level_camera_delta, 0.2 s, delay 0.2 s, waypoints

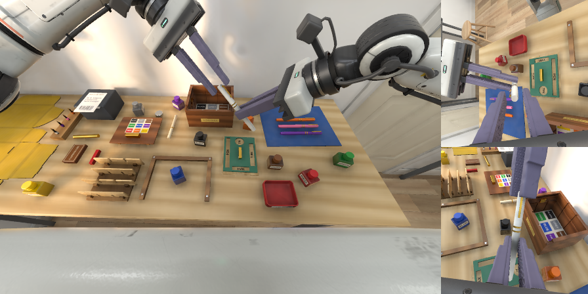R 58 273 299, -64 71 30, 42 0 91, 12. L -5 212 327, 64 71 -29, -76 65 -9, 29. Base. Head 0 56. Camera 455, 0 83 56, 100 0 0

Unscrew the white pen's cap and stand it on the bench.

R500500500500500500488 L509510496500501500500 B500500500 E499500
